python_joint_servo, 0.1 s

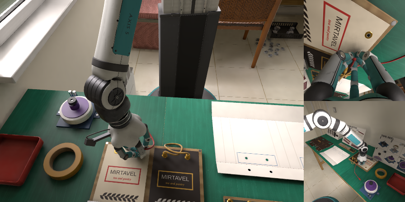R joints 30 74 69 -162 -41 -6, 620 -263 37, 6 20 -98, -79 61 7, 5, tips 0 -10 146, 10 -3 147, 6 9 147, -6 9 147, -11 -3 146. Torso joints 854. Base. Camera 929 -216 615, -66 1 -76, 5 100 -3
arm.servo_j([0.521, 1.291, 1.197, -2.830, -0.721, -0.103])
arm.gripper.move(0.005)
arm.move_thumb(0.000, -0.010, 0.146)
arm.move_index(0.010, -0.003, 0.147)
arm.move_middle(0.006, 0.009, 0.147)
arm.move_ring(-0.006, 0.009, 0.147)
arm.move_little(-0.011, -0.003, 0.146)
torso.move(0.854)
base.move(0.000, 0.000, 0.000)

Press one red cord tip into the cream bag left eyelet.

arm.servo_j([0.518, 1.296, 1.194, -2.825, -0.719, -0.105])
arm.gripper.move(0.000)
arm.move_thumb(0.000, -0.005, 0.141)
arm.move_index(0.001, -0.001, 0.139)
arm.move_middle(0.000, 0.001, 0.138)
arm.move_ring(0.000, 0.001, 0.138)
arm.move_little(-0.002, 0.000, 0.138)
